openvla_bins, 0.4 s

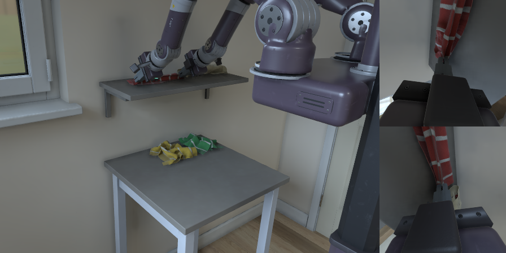R -28 -218 1322, -54 30 78, -33 -93 13, 3. L -190 -181 1194, -55 30 78, 33 94 -13, 2. Base. Camera 1407, 5 -94 -35

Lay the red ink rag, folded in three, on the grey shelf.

128 131 129 128 128 128 0 128 131 129 128 128 128 0 128 128 128
